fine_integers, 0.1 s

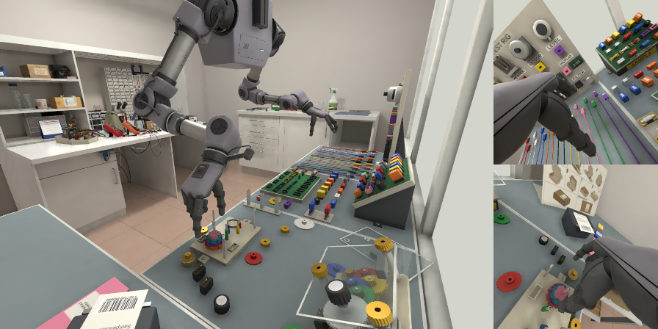R 243 -484 96, 5 1 -100, 3 -100 -1, 57, tips 15 -2 124, 25 96 126, 5 44 74, -11 40 66, -27 38 59. L 289 320 189, 24 0 -97, -97 0 -24, 96, tips 15 12 123, 26 -105 124, 5 -106 125, -16 -106 122, -40 -102 103. Base. Camera 576 -824 391, -52 80 -31, 84 54 -1
24317,-48439,9646,-31320,-391,-734,5721,1483,-244,12414,2497,9574,12560,500,4379,7396,-1132,4019,6587,-2705,3765,5942,28942,32002,18949,-20872,20959,-2537,9600,1501,1197,12309,2592,-10542,12444,500,-10619,12530,-1612,-10633,12168,-3972,-10202,10319,0,0,0

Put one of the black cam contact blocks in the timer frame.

25616,-51340,9711,-31410,1002,952,4302,1484,888,12414,2399,8496,12557,500,4384,7384,-1136,4018,6598,-2733,3759,5951,28952,31995,18945,-20873,20960,-2532,9600,1500,1194,12310,2591,-10540,12445,500,-10616,12531,-1612,-10633,12168,-3972,-10201,10319,5,0,0
